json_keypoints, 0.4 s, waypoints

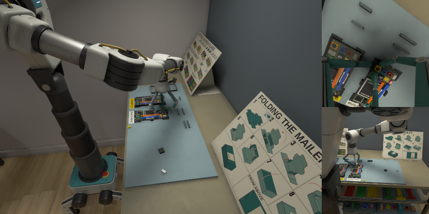R 506 0 -2, 1 0 -100, 1 -100 0, 25, tips 0 -19 167, 16 9 167, -16 10 167. Base. Camera 432 -774 633, 6 79 -61, 99 -11 -4
{"arm": {"points": [505.3, 0.2, 117.9, 505.7, 22.5, -2.1, 506.2, -22.2, -2.1], "thumb": [0.0, -18.5, 167.5], "index": [16.2, 9.3, 167.2], "middle": [-16.3, 9.5, 167.5]}, "base": [0.0, 0.0, 0.000]}

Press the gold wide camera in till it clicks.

{"arm": {"points": [505.1, -6.2, 127.0, 505.6, 11.2, 7.0, 506.0, -23.8, 7.0], "thumb": [0.0, -13.5, 167.5], "index": [12.3, 7.4, 167.2], "middle": [-12.3, 6.5, 167.5]}, "base": [-0.1, 0.0, 0.000]}
